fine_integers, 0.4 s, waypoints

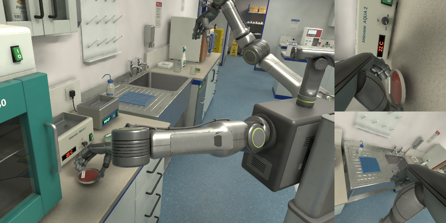R 709 70 552, 0 0 -100, 100 0 0, 114, tips 18 -13 147, 25 124 148, 5 125 149, -15 125 145, -33 123 122. L 390 763 41, -29 60 -74, -88 -48 -5, 81, tips 18 -5 148, 25 -108 149, 5 -101 149, -15 -99 145, -33 -102 130. Camera -488 886 694, 81 -43 -39, -44 -89 7
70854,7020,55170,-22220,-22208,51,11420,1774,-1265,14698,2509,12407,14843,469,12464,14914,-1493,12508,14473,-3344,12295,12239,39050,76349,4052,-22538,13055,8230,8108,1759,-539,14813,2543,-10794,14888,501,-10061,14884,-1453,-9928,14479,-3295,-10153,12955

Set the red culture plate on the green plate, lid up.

70838,7004,55159,-22223,-22199,23,11420,1774,-1264,14699,2510,12406,14843,469,12464,14914,-1494,12507,14473,-3344,12294,12240,39120,76245,5071,-22539,13062,8259,6639,1857,-1639,14812,2498,-9911,14916,500,-9965,14879,-1460,-9964,14477,-3313,-10160,12952
